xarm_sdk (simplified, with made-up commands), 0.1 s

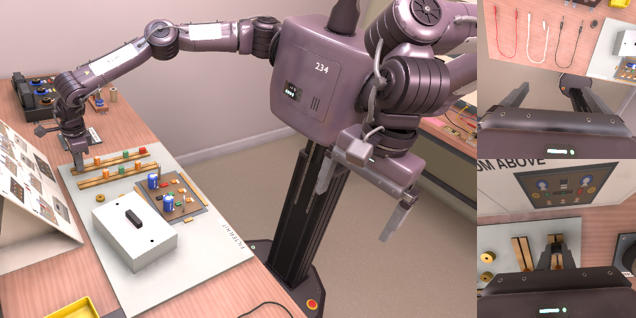R 583 -455 38, 0 0 -100, -11 -99 0, 19. L 432 340 429, 0 0 -100, 0 -100 0, 110. Base. Camera 870 486 789, -59 -55 -59, -74 65 14
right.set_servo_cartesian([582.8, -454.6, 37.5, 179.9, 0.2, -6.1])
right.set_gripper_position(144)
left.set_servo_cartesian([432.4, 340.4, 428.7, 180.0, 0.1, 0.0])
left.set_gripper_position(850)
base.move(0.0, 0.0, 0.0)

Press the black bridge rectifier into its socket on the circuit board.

right.set_servo_cartesian([583.3, -453.6, 48.3, 179.8, 0.2, -6.0])
right.set_gripper_position(0)
left.set_servo_cartesian([432.4, 340.2, 428.8, 180.0, 0.1, 0.0])
base.move(-0.1, -0.1, 0.0)
